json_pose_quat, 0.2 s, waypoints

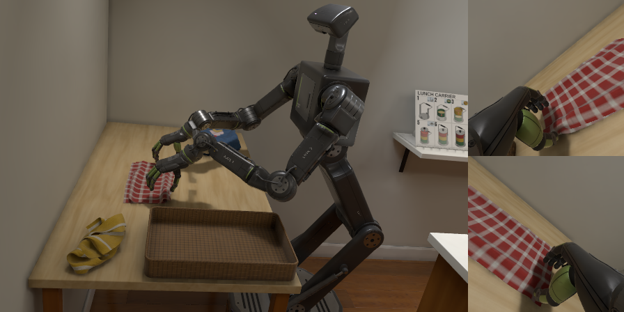R 578 -135 37, 13 -1 -99, 99 -1 13, 54, tips 15 12 124, 21 81 125, 4 82 125, -12 82 121, -27 84 109. L 583 121 51, 13 1 -99, -99 0 -13, 54, tips 15 -12 124, 21 -81 125, 4 -81 125, -12 -82 121, -28 -84 109. Base. Camera 584 1421 722, -16 -91 -38, -98 12 13
{"right": {"position": [0.578, -0.135, 0.037], "rotation": [0.049, 0.708, 0.704, 0.042], "gripper": 0.054, "thumb": [0.015, 0.012, 0.124], "index": [0.021, 0.081, 0.125], "middle": [0.004, 0.082, 0.125], "ring": [-0.012, 0.082, 0.121], "little": [-0.027, 0.084, 0.109]}, "left": {"position": [0.583, 0.121, 0.051], "rotation": [0.049, -0.705, 0.706, -0.044], "gripper": 0.054, "thumb": [0.015, -0.012, 0.124], "index": [0.021, -0.081, 0.125], "middle": [0.004, -0.081, 0.125], "ring": [-0.012, -0.082, 0.121], "little": [-0.028, -0.084, 0.109]}, "base": [0.000, 0.000, 0.000]}

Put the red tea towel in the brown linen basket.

{"right": {"position": [0.583, -0.137, 0.036], "rotation": [0.048, 0.708, 0.704, 0.041], "little": [-0.027, 0.083, 0.109]}, "left": {"position": [0.596, 0.127, 0.048], "rotation": [0.051, -0.705, 0.706, -0.048], "index": [0.021, -0.082, 0.125]}}
